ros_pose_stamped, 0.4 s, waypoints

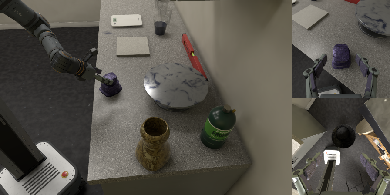R 641 -215 231, 0 0 -100, 0 -100 0, 106. L 323 445 100, 13 70 -71, 98 -19 0, 84. Camera 906 -12 735, -41 55 -73, 79 62 3
right_pose: {position: {x: 0.6408, y: -0.2152, z: 0.2305}, orientation: {x: 1.000, y: 0.000, z: -0.001, w: 0.001}}
right_gripper: {position: 0.1059}
left_pose: {position: {x: 0.3227, y: 0.4448, z: 0.0997}, orientation: {x: -0.713, y: -0.587, z: -0.295, w: 0.246}}
left_gripper: {position: 0.0844}

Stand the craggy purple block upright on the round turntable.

right_pose: {position: {x: 0.6408, y: -0.2156, z: 0.2306}, orientation: {x: 1.000, y: 0.000, z: -0.001, w: 0.000}}
right_gripper: {position: 0.1060}
left_pose: {position: {x: 0.3268, y: 0.4686, z: 0.0756}, orientation: {x: -0.714, y: -0.586, z: -0.296, w: 0.244}}
left_gripper: {position: 0.0845}
